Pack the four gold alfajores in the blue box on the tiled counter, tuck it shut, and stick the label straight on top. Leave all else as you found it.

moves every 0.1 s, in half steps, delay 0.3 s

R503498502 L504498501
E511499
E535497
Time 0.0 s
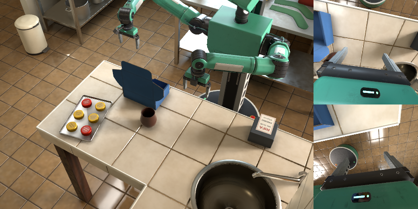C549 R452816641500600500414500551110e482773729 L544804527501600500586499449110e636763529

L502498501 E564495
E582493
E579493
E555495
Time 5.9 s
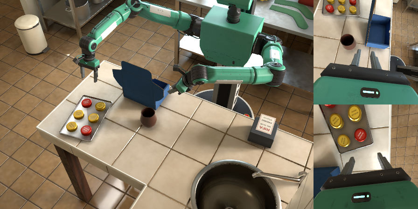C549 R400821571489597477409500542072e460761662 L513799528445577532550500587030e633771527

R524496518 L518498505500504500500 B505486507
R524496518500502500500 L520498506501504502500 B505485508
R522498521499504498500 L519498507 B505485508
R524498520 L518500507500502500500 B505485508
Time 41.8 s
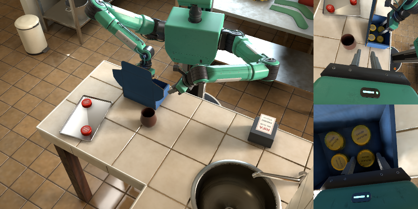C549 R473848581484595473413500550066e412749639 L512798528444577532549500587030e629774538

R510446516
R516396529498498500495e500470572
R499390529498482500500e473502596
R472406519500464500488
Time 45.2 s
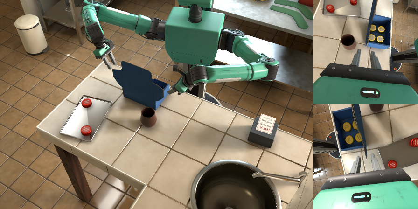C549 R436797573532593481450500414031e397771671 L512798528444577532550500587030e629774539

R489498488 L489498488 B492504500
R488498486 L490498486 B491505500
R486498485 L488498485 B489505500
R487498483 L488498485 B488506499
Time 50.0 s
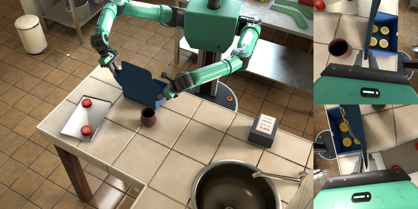C549 R441809569532593481450500413006e433767673 L498818536444576532550500587006e604788573

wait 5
R503498503
hold
hold
R506498507500518500500 L506498507498482500500
R511498512500536500500 L507498513498464500500
R514498515500548500500 L511498520498452500500
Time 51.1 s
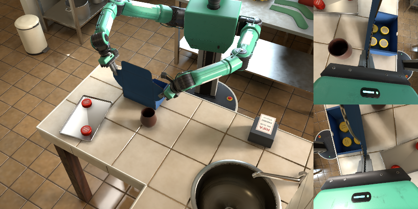C549 R441809569532593481450500413002e433767673 L498818536444577532550500587002e604788573

R516498514500554500500 L510496522500444500500
R518498512500560500500 L506496523500442500500e545436507
R519498512500562500500 L504496524500440500500
R521498511500562500500 L500496525500438500500
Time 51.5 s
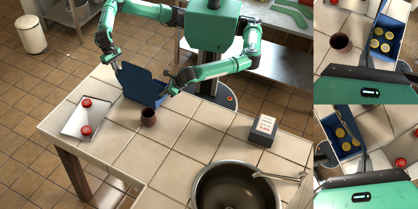C549 R443809572524593471424499435002e432765682 L500818540436576511517500599002e621781570

R523498511498562500500 L498498525498438500500
R525500510492560502500 L496498526495440503500
R526500512488558503500 L495500528491442504500
R528502511486554503500 L494502526489446507500
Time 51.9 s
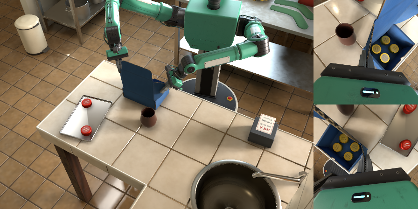C549 R446809574507592462402499479002e433760689 L500818545437575480470500595002e623760577

R527502510485550504500 L496504524490448509500e411434595
R529504507479548505500e519470501 L495506522487450514500e430478557
R529508509474548505500 L495510522484450517500e448516513
R528512511469546506500 L495514522481454521500e455540487
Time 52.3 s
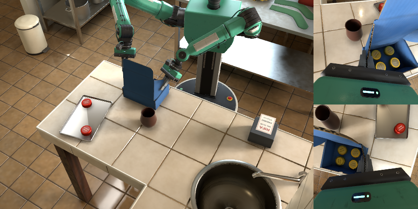C549 R452811577484587454404497526002e437752692 L498820551449567446429503571002e607738599

R529516515463540509500 L497518521477460524500e455552478
R526522520458526515500 L501524520470472526500e462564464
R521530526454510522500e479526499 L504530517459488527500e473582449
R518524520464502520500e475538498 L505524513466498521500e481570457
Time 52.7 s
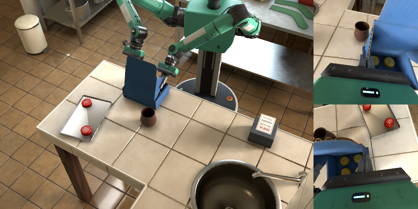C549 R457814579465575444416502555002e442746693 L497822555459550424411498546002e597743600

R511510510e489518497 L504512507484500508500e491536480
R507498502498498500500e499502496
L501500504
hold
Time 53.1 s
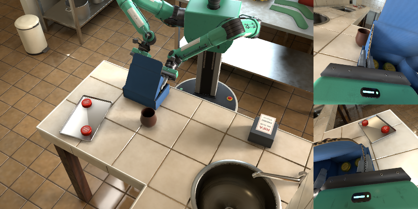C549 R460819583454554429418506558002e438751693 L498827557457526413410494543002e594755592

hold
R502496500502500500514
hold
L500500502
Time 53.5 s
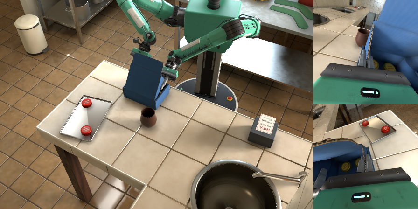C549 R460819583455554429418506557002e438750693 L498827558457526413410494543002e594755592

hold
R509486510502496501507
R527458541507490502500
R541432564514482505505
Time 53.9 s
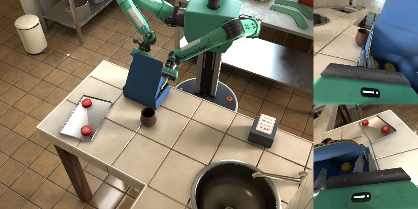C549 R460819583455555430418506557024e438750693 L498827558457526413410494543002e594755592

R536426561523468509500
R524432545530458513505
R517438533532456512500e510500562 L502500500500502498500
R516440521534454512506e505504536 L503500497499506496500
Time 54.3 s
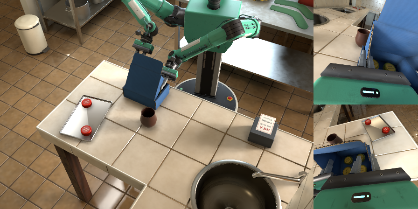C549 R466807594463560429410497544029e440747710 L498827558457526413410494543002e594755592

R514446507534454512500e504498507 L505500497497506495500
R513452495532456512507e503490481 L505500497497506495500
R510456483532454512500 L505500497499506494500
R506460474533454514507 L505500497499506496500
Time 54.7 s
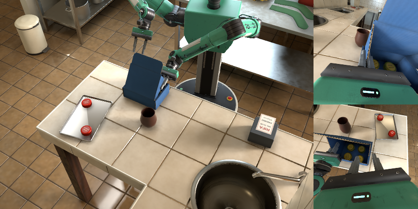C549 R469794599481574436402482508040e442747719 L498827558454525415412497547002e595755592

R503464464533454514500
R506468457532456512506
R503474456532456512500
R502484452532454512500
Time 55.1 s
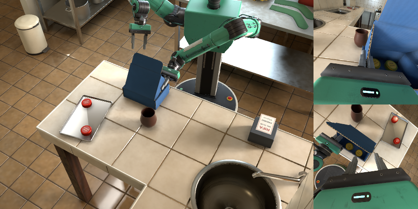C549 R471785593493587452408475469054e444742708 L499827557451525417414500551002e597754591

R501502446532454512500e514502393
R500520442531454515500e505522383
R499538438530456513500e502538380
R501542448528462511503e502544394
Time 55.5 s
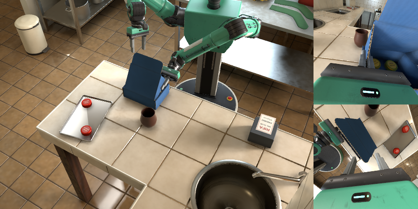C549 R471782582498596474428480434060e449738686 L499827557451525417414500551002e597754592

R511534485514478507500e497530449
R519524518e489514499
R521522534 L502500501501498498500
R521530532
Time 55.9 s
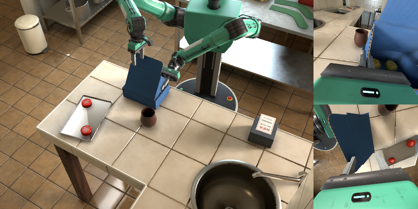C549 R471791572495600492450490414063e449745667 L499827557451525417414499551002e597753592

R517540525 L502498500
R512546515
R506548507
R501546498
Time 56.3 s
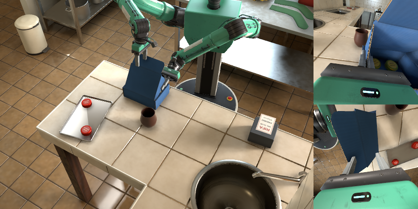C549 R475797578495599490450489414063e446747671 L499827558451525417414500551002e596754592

R496542491
R492538485
R492530484
R492524484500500502495
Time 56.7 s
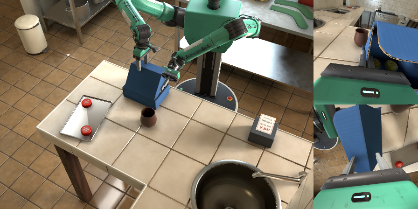C549 R475807578495599491450490414063e444750670 L499827557451526417414500551002e597754591

R492518485
R496512491498500500482
R500506500
R506502507
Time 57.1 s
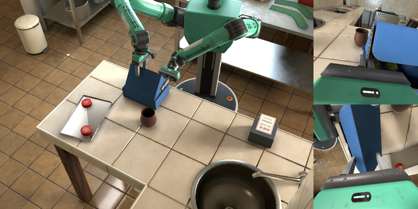C549 R473812574495600492451490414058e444752667 L499827557452527416413500550002e597754592

R506502507
hold
hold
L502498501500500502514
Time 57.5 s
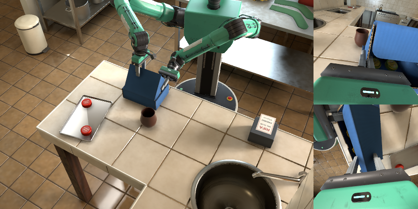C549 R473813575495599491451490414046e444752668 L499827557452526416413500550002e596754592

hold
hold
L502498501
L509494510498500500504
L525486541
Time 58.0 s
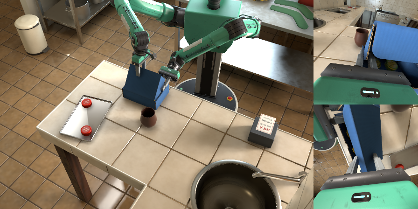C549 R473813575495599491451490414046e444752668 L499827557452526416413500550016e596754592

L547480562500502498504e519466516
L570478556498504492500e536454518
R502502501499502502500 L589482533496506485500e554452511
R505508505493502506500 L607490499492508475500e575452503
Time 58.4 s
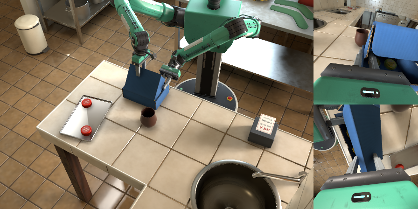C549 R473813575495599491451490414046e444752668 L504825565451526417414501551024e599749593

R509514510485500508500 L619498474490512470503e591456501
R510524516474500513500 L620504459490514468500
R511532520465500517500 L618508451489514466500e626500470
R512538522462500520500 L615510450489512464500e652534449
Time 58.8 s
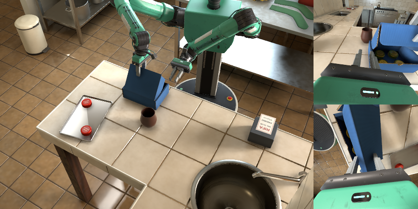C549 R473814575492599487451485414046e443752670 L522822567450528418418515555027e615738595

R513540519462500520500 L617510449491512463500e668556449
R512538515466500519500e486514516 L617508449489514466500e675564465
R509534512469500516500 L616510452489514466503e672572485
R506526509476500512500 L616510452489514466500e669576506
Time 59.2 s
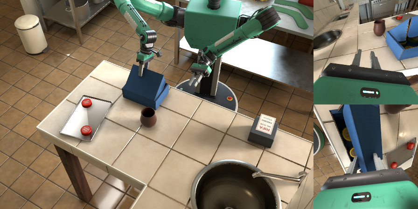C549 R475821580479590462455456422046e439753680 L548824557450535421432540561027e648743587

R503516505485500508500 L616508452489514466500e659582523
R503508503 L616508452489514466500e648586536
L615508450487514466500e634588548
L615508450487514466500e618584558
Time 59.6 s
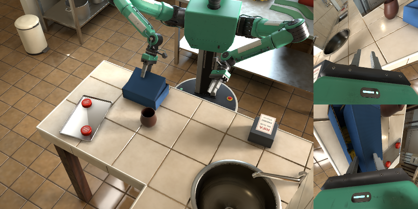C549 R477828582469576443462435434046e437756681 L577827544452543423455563563030e686760588

L614508452489516466503e601584563
L614506452489516466500e587582564
L616506452487514466500e570576563
L614508452487514464500e556572558
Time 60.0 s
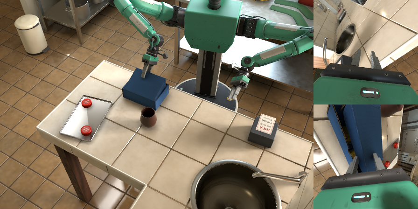C549 R477829582469576443462435434047e437756681 L599829534455547424477576561030e713779601

L615508450487514464500e545556555
L615506450489514464500
L599504458490512470500
L554502478494508483500
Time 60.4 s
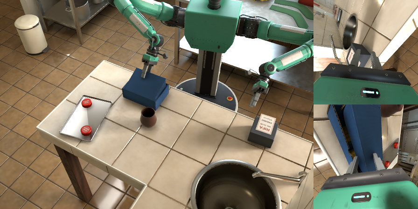C549 R477828582469576443462435434047e437756681 L625831523459552425505583555033e727795615

L515500496
R499500502
hold
hold
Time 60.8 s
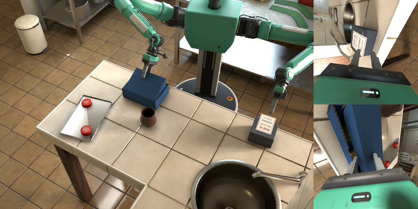C549 R477828582469576443462435434047e437756681 L642832516462554425524584549033e730798620

hold
L497498503
L494498501
hold
hold
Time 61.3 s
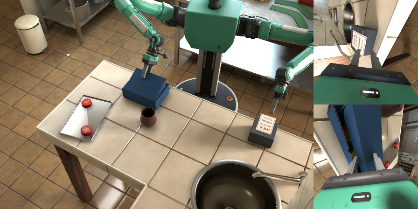C549 R477828582469576443462435434046e437756681 L642832516463554425524584549033e730798620

hold
R496498499522500490500 L486498485500500498497
R493494498542498479512 L473500468
R498494500547498475500 L473502466500500500492
R505498511544500476526 L481500474500500500470
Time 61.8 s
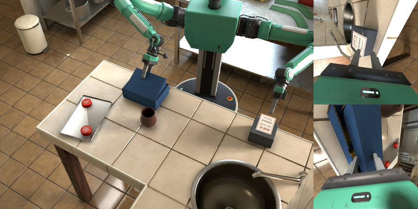C549 R477829582470578445461437432047e438755680 L641832515463554425524584549033e729797618

R512500522530500482500 L493496487
R513508528516500490500 L498492499
R509522520509500496500 L501488506
R507532511505500497500 L502464510502500500500
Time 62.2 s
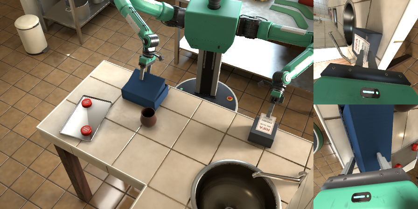C549 R478828582485595474454470417081e440753676 L636832508463554425524584549002e725793612

R504532507503500497500 L503430512e502482508
R502528508503500497500e495516487 L495414520e499474504
R500524506 L460424531
R499520504502500500500 L421448539
